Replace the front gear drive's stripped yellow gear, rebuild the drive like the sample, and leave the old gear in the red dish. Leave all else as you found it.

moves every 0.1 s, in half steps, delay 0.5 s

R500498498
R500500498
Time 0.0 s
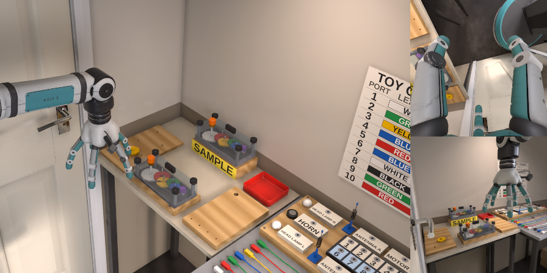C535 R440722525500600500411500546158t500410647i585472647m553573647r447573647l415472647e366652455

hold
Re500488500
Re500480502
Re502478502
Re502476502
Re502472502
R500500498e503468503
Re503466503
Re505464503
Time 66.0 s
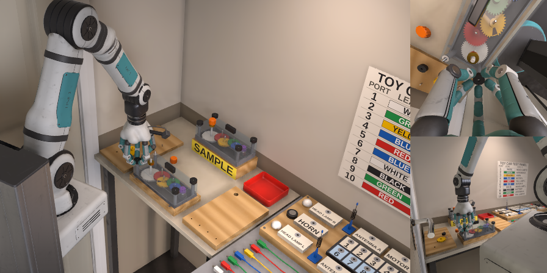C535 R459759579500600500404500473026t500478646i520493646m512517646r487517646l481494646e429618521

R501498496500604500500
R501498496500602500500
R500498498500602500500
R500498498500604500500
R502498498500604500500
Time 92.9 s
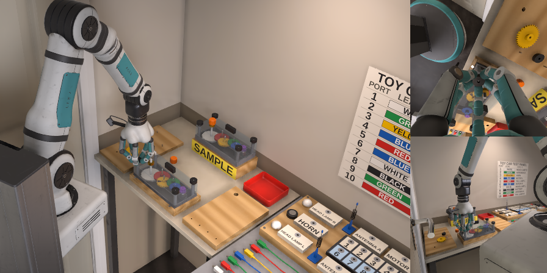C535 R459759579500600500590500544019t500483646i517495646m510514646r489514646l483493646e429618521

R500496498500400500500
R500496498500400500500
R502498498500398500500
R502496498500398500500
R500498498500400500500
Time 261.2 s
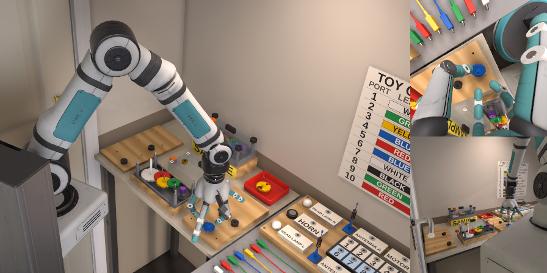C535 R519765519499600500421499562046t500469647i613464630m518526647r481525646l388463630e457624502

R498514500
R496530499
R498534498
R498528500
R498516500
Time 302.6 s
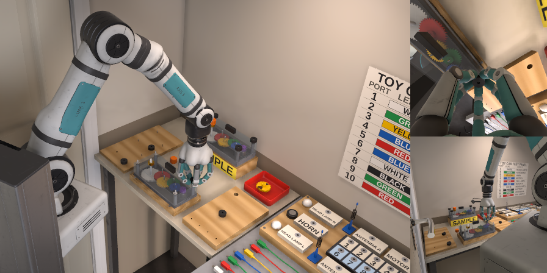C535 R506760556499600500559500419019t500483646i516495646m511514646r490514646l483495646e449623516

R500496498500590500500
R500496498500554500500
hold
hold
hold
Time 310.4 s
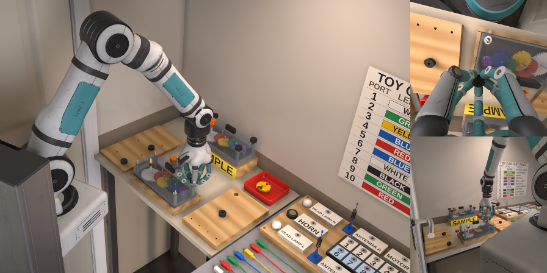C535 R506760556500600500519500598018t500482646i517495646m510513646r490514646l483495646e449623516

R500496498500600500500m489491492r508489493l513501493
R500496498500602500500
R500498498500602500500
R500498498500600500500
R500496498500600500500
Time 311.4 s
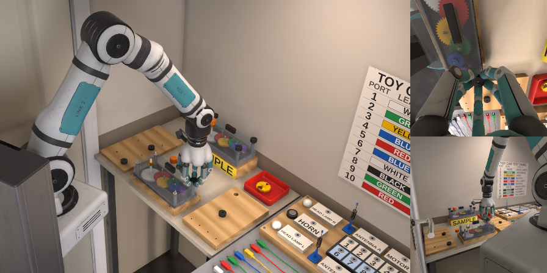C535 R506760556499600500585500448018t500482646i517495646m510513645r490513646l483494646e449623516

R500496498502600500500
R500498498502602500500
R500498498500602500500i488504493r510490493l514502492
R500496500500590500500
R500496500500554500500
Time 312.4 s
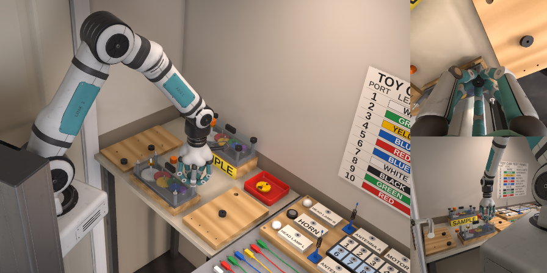C535 R506760556500600500431500427018t500482646i517494645m510513645r490514646l483495646e449623516

R500496500500494500500i501500500m500501500r500501500
R500496500500484500500t500499500m500501500r500501500l499500500
R500498498500450500500i501500499m500501499r500501499
R500498498500414500500t500498500m501500499r500501499l498500500
R500498498500400500500t500496500i503499500m502502499r499502499l497499500
R500498498500398500500t500497500
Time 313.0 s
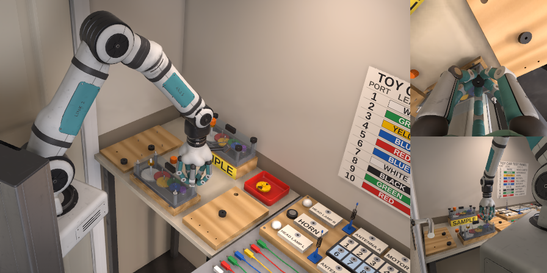C535 R506760556500600500432500426020t500481646i518494646m511514646r489514646l482494646e449623516

R497498497500396500500
R497498497500396502500t500499500m502502500r499502500l498499500
R500498498500396502500i501499501m502502501r499502501
R500500498502396500500t500499500i501499501r499502501
R500500498502396500500i501499501
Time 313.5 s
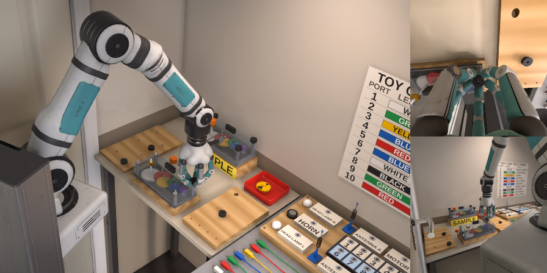C535 R506760557500600500491500400026t500478646i520494645m512517646r488517646l480494646e449623516

R500498498500396500500i501500500
R500498498500396500500
R498498498500396500500
R500498498500396500500
R500498498500396500500l499500500
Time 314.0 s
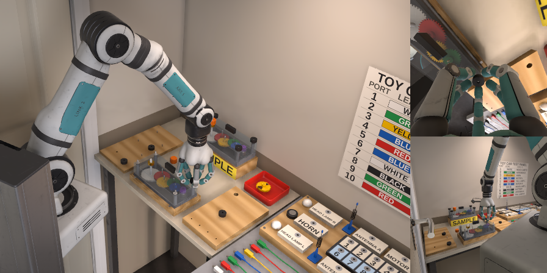C535 R506760556500600500579500439031t500476646i522493646m514519646r486519646l478493646e449623516

R500498498500398500500
R498498498500398500500
R498498498500396500500
R500498498500396500500
R500498498500396500500
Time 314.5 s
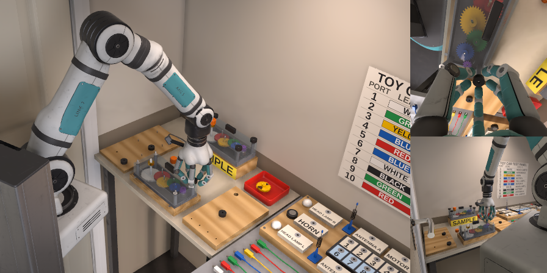C535 R506760556500600500594500533032t500476646i523493646m514519646r486519647l477493646e449623516

R500498498500396500500
R500498498500396500500
R500498498500396500500
R498498498502396500500
R498498498502398500500
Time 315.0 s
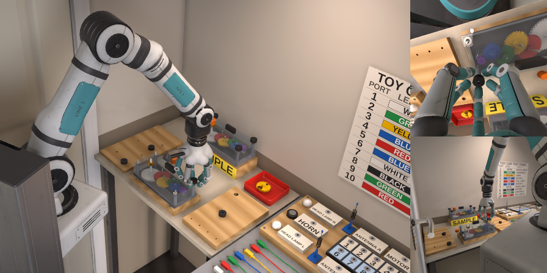C535 R506760556500600500533500594032t500476646i523493646m514519646r486519647l477493646e449623516

R500498498500398500500
R500498498500396500500
R500498498500396500500
R500498498500396500500
R500498498500396500500
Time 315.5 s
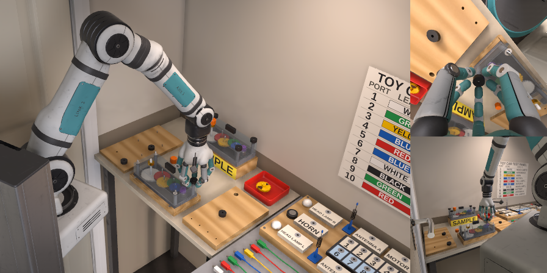C535 R506760556500600500439500579032t500476646i523493646m514519646r486519647l477493646e449623516

R500498498502424500500
R498498498502466500500
hold
hold
hold
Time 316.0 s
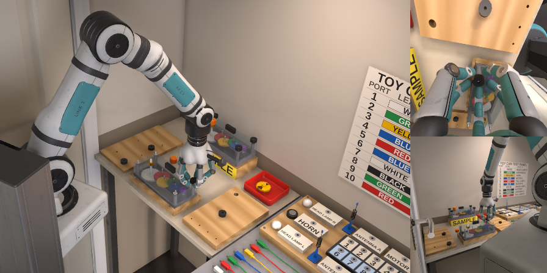C535 R506759556500600500400500492032t500476646i523493646m514519646r486519647l477493646e449623516

R500500498500504500500t500503500i497501500m498498500r502497500l503501500
Rt500504500i496501500m497497500r503496500l504501500
R500498498500506500500i496501500m497496500r503496500
R500498498500510500500t500504500i495501500m497496500r503496500l504501500
R500498498500514500500t500504500i495501500m497496500r502497500l504501500
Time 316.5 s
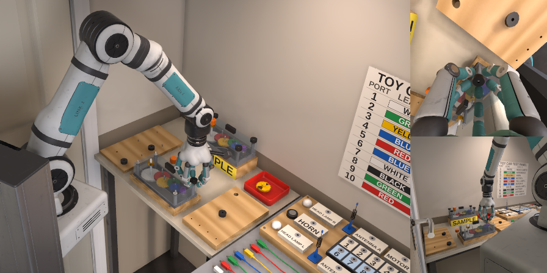C535 R506759556500600500409500459032t500476646i523493646m514519646r486519647l477493646e449623516

R500500498500522500500t500502500i496501500m498497500r501499499l504501500
R500500498500552500500t500502499i497501498m498496498r503495497l503501498
R500500498500584500500t500506496i492503495m494492494r506490494l508502495
R500500498500598500500t500510494i487505491m490488491r509486491l513504492
R500498498500602500500r509486491
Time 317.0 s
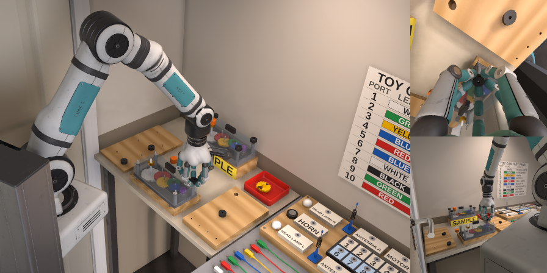C535 R506760556500600500406500466022t500481647i518494647m511515647r489515647l481494646e449623516

R500498498500602500500m491489492
R500498498500600498500i489506493r507486491
R500496498500600500500
R500496498500602500500r507486492l512503494
R500498498500602500500
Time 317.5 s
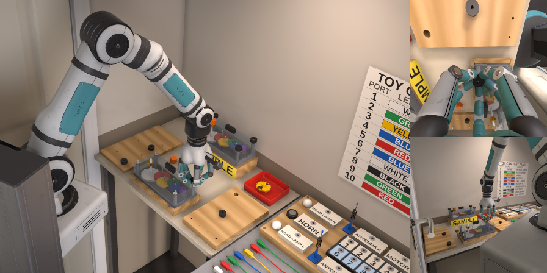C535 R506760556500600500408500540019t500482646i515494645m510514646r491515646l483495645e449623516

R500496498500600500500
R500496498500600500500
R500498498500600500500
R500496498500602500500
R500496498500602500500
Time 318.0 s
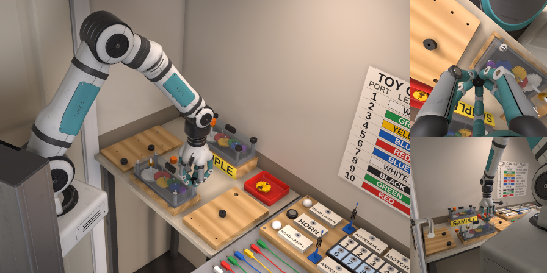C535 R506760556500600500480500598019t500482646i516494645m510514646r490515646l483495645e449623516

R500496498500600500500
R500496498500600500500i490506494r507485491l512503493
R500498498500602500500
R500498498502602500500
R499496496502600500500
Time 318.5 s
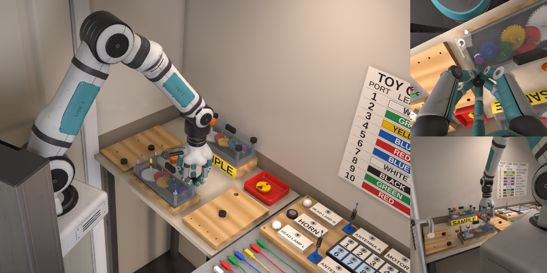C535 R506760557500600500570500572019t500482646i516494645m510514646r490515646l483495646e449623516

R499496496500600500500
R500496498500600502500
R500496498500602500500
R500498498500602500500
R500498500500600500500
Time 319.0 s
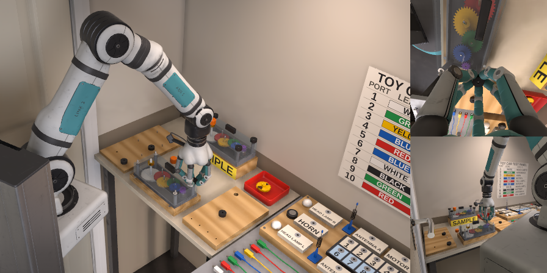C535 R506760556500600500599500484019t500482646i516494645m510514646r490514646l483494645e449623516

R500496498500600500500
R498496498500600498500
R498496498500602498500
R500496498502602500500
R500498498502600500500
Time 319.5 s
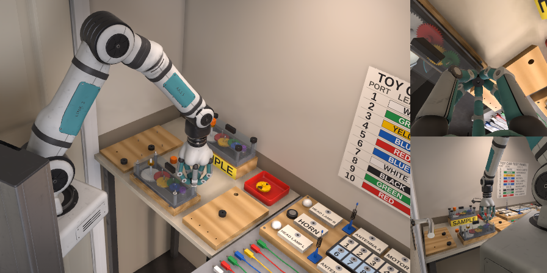C535 R506760556500600500551500414019t500482646i516494645m510514646r490514646l483494645e449623516

R500498498500590500500
R500496500500554500500t500510495m492489493r506486492l511505494
R500496500500518500500
hold
hold
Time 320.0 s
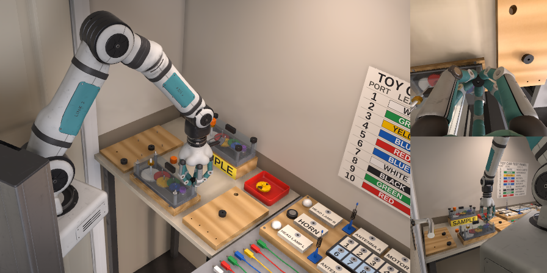C535 R506760556500600500450500413019t500482646i516494645m509514646r490514646l483494645e449623516

R498496498500498500500t500507497i493504496m495492495r505489495l508503496
R500496498500496500500t500502499i498501499m498498499r501497499l502501499
R500496498500494500500t500499500i501500500m500501500r500501500l499500500
R500496498500484500500
R498496498500450500500t500499499m501500499r500500499
R498498498500416500500i501499499m501500499r500500499l499500499
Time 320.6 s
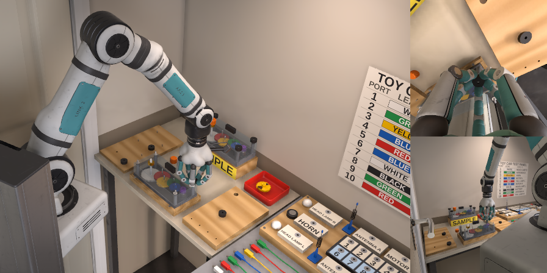C535 R506760556500600500431500428019t500482646i516495645m510514646r490514646l483495645e449623516

R500498498500400500500t500497500i503498500m502502500r498503500l497499500
R500498498502396500500i503498500m502502500r498503500
R500498498502396500500t500498500
R500498498500396500500t500499500i502500500m502502500r498502500
R500500498500396500500t500499500i502500500l499500500
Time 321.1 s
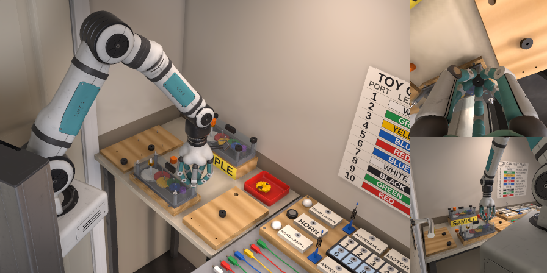C535 R506759556500600500454500411023t500480646i518495646m510516646r489515646l481494646e449623516

R498500498500396500500t500499501i502500501
R498498498500396500500t500499501l499500501
R500498498500396500500
R500498498500396500500l499500500
R500498498500396500500
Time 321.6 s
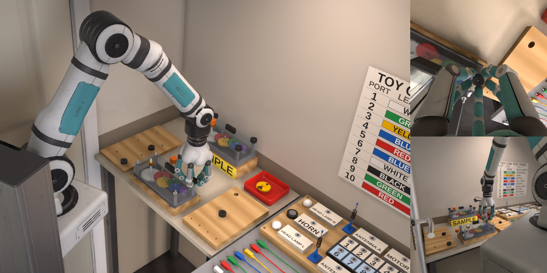C535 R506759556500600500549500413029t500477646i521493646m513518646r486519646l478493646e449623516

R500498498500396500500
R500498498500398500500m501501500
R500498498500398500500
R500498498500396500500
R498498498500396500500
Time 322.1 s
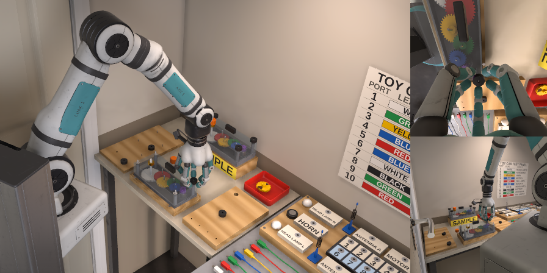C535 R506760556500600500599500484032t500476647i523493647m514519646r486519646l477493647e449623516

R498498498500396500500
R500498498500396500500
R500500498500396500500
R500500498500396500500
R500498498500396500500
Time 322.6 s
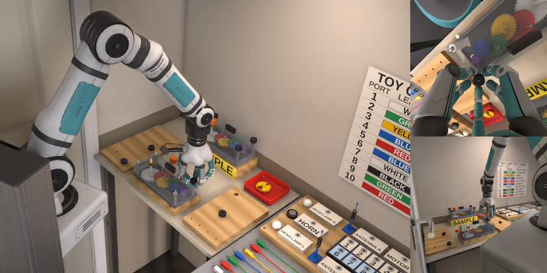C535 R506759556500600500567500574032t500476647i523493647m514520646r486519646l477493646e449623516

R500498498500398500500
R498498498500398500500
R498498498500396500500
R500498498500396500500
R500498498500396500500
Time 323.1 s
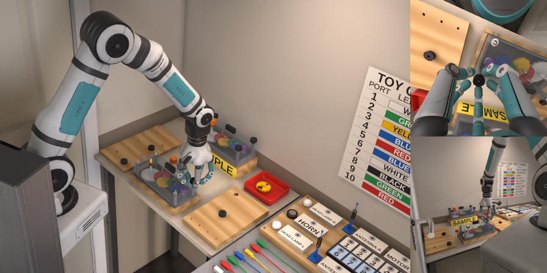C535 R506760556500600500475500597032t500476647i523493647m514520646r486519646l477493646e449623516

R500498498502396500500
R500498498502396500500
R500498498500424500500
R498500498500466500500
hold
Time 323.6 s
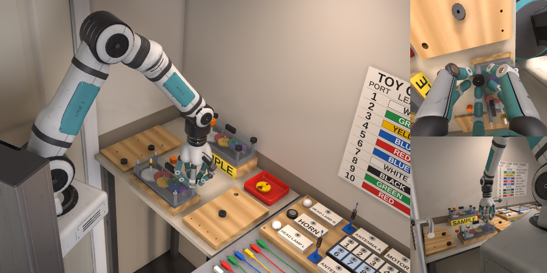C535 R506760556500600499405500532032t500476647i523493647m514520646r486519646l477493646e449623516

R500498498
Ri499500500
R500498498500502500500t500504500i496501500m498498500r502497500l503501500
R500498498500504500500t500505500i495502500m498497500r503496500l504501500
R498498498500506500500t500505500i495502500
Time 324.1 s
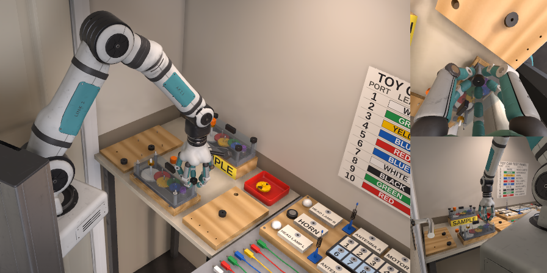C535 R506760556500600500409500459032t500476647i523493647m514520646r486519646l477493646e449623516

R498500498500508500500t500505500i495502500m498496500r503496500l504501500
R500500498500512500500m498497500r503497500l504501500
R500500498500516500500t500501500i499500499m497497500l504501500
R500500498500540500500t500502499i496501498m499499500r502498499l502500499
R500500498500574500500t500506496i490503495m496495496r505492495l507502496
R500500498500594500500t500510494i485505492m493490493r507488492l512503493
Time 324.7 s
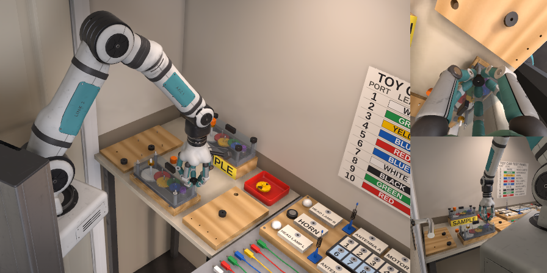C535 R506760556500600500408500462024t500481647i519494647m513518646r488516647l480494646e449623516

R500498498500600500500t500512494i483506491m491489492r509486491l514504492
R500498498500600500500t500511495
R498498498500600500500i484505491
R498498498500602500500r508486491
R500498498500602500500
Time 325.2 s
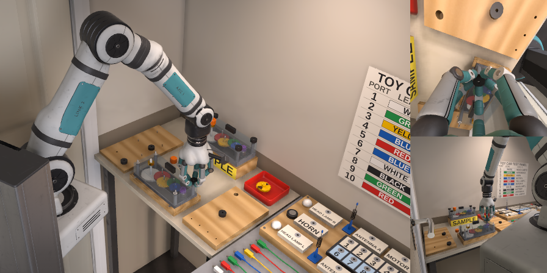C535 R506760556500600500400500504020t500483646i517495647m511515646r490515647l483495646e449623516

R500498498500600500500
R500498498500600500500
R500498498500602500500
R500498500500602500500
R500498500500600500500
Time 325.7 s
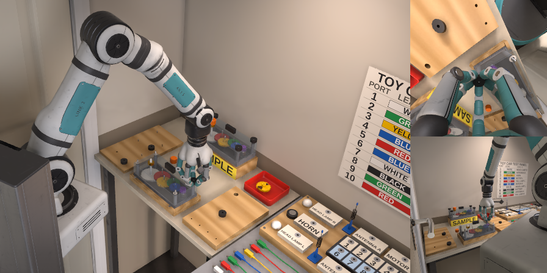C535 R506760556500600500439500579019t500484646i516495647m511514646r490514646l483495646e449623516

R500496498500600500500
R500496498500602498500
R500498498500602498500
R500498498502600500500
R502496498502600500500i485506491m490491493r507486491
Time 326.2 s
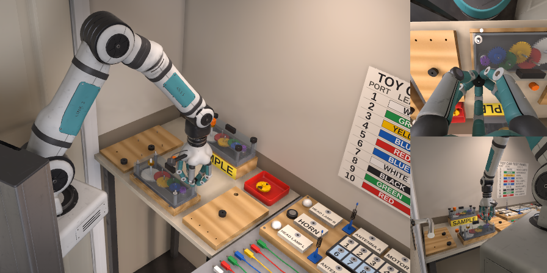C535 R506760556499600500530501595018t500484647i516495647m511514645r490514646l483495646e449623516

R502496498500602500500
R500498498500602500500
R500498498500602500500
R502496498500602500500t500511494i486508491m488493493r504484492l513500493
R502496498500602498500i486510491m486494493r502483492l513498494
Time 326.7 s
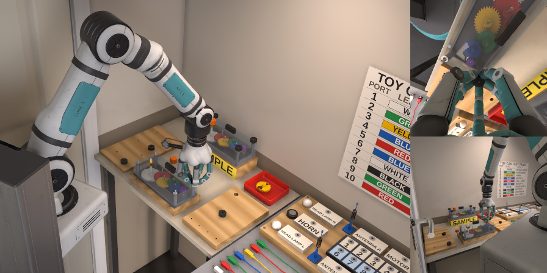C535 R506760556500600500598500521019t500484647i516494647m512514645r491515646l483495646e449623516

R500496498500584498500i489514492m487495494r500481492l514495494
R500496498500556500500i491517493m488496495r497481492l515492494
R500498498500490500500i492518493r497480492l516491493
Rm488497495l516489493
hold
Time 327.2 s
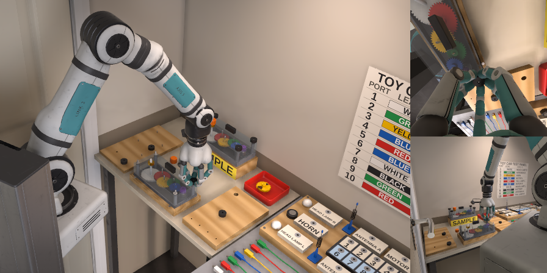C535 R506760556499600500573501431018t500483647i513490646m512512645r495516646l483499645e449623516

hold
hold
Rt500509495i491509494m493496496r503487493l512499494
Rt500503498i498504498m498499499r500495498l505499498
Rt500499500i501500500m500501500r499500500l499500500
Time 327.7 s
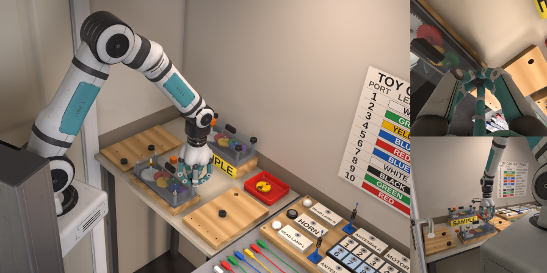C535 R506760556500600500559500419018t500483647i513490646m510513645r494516646l482498646e449623516

Rm500501500r499500500
Rt500499500i501501500m500501500r499500500
Ri501501500m500501500r498500500l499499500
Rt500497500i503500500m501503500r497502500l497498500
Rt500493500i509500500m504506501r493504500l493496500
Rt500492500i511501500m505507501r491505500l493495500
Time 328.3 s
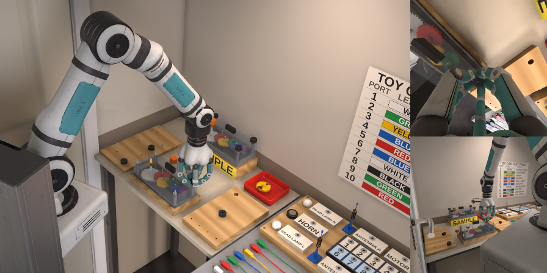C535 R506760556500600500559500419020t500482647i514489646m511514645r494518646l481497646e449623516

Rr494503500l496496500
Rt500498499i504501500l499498500
Ri502501500r499500500
hold
hold
R500494498
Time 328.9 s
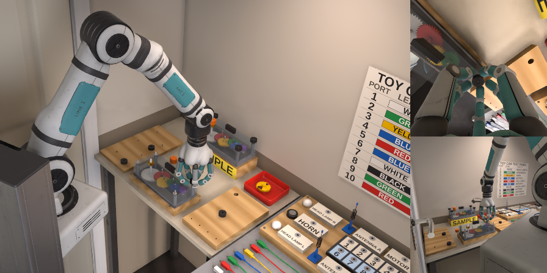C535 R506760556500600500558500419035t500474647i523490646m515520646r487522646l474493646e449623516

R500478498
R503464495500492500500
R515466482500462500500
R528476471500430500500
R535490465500416500500
R537498463500412500500
